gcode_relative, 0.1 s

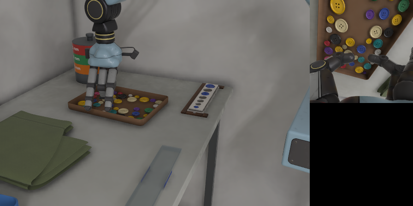R 753 44 49, 1 -1 -100, -40 91 -1, 31, tips 0 -29 158, 30 124 157, 0 26 160, -30 122 159. Base. Camera 108 836 479, 46 -78 -42, -86 -51 0

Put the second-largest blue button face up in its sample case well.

G91 G1 X-0.4 Y-0.1 Z-7.5 A0.0 B0.0 C0.0 S31.5
